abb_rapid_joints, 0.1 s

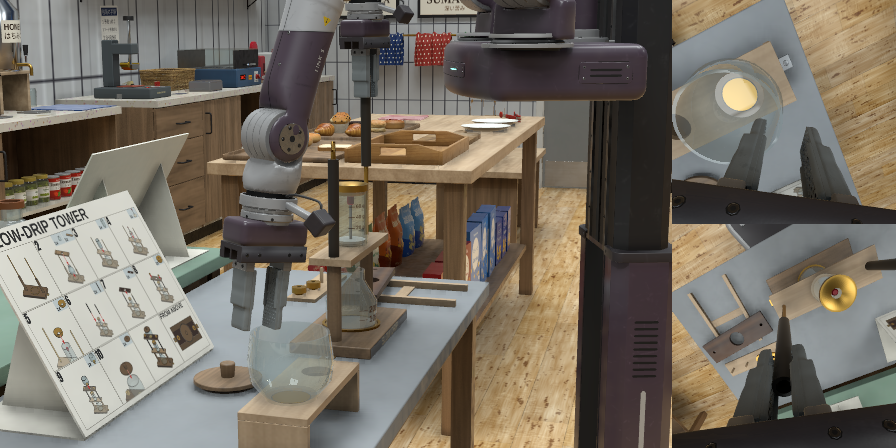R joints -6 4 22 138 0 16 39, 278 -167 421, -1 0 -100, 54 84 -1, 17. L joints 37 67 21 71 2 13 -91, 437 468 181, 11 8 -99, 79 59 14, 34. Torso joints 908. Base. Camera 354 1727 527, -1 -98 -18, -100 1 -1
T_ROB_R: MoveAbsJ [-5.6,4.4,21.6,138.4,-0.3,15.9,38.7], vmax, fine, tool0;
T_ROB_R: g_MoveTo 17.2;
T_ROB_L: MoveAbsJ [36.7,67.3,20.8,70.5,1.6,13.5,-91.4], vmax, fine, tool0;
T_ROB_L: g_MoveTo 34.5;
Set_torso [907.6];
Set_base [0.0,0.0,0.0];

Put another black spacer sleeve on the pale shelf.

T_ROB_R: MoveAbsJ [-5.6,10.0,27.0,136.5,-0.3,6.4,38.6], vmax, fine, tool0;
T_ROB_R: g_MoveTo 8.2;
T_ROB_L: MoveAbsJ [36.7,67.3,20.8,70.6,1.7,13.5,-91.5], vmax, fine, tool0;
Set_base [0.0,-0.1,0.0];
